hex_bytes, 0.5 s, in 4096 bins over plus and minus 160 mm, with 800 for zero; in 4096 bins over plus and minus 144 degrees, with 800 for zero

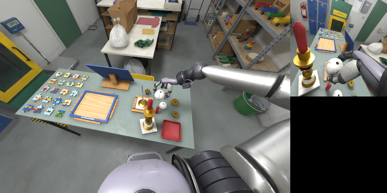R 78 425 294, -33 87 -38, -75 0 66, 49, tips 12 8 105, 20 70 105, 5 70 105, -8 36 48. Base. Head -5 57. Camera 680, 0 83 55, 100 0 0

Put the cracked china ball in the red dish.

6FB546A527E680782E930800800800800800800800800800800800800800800800800800
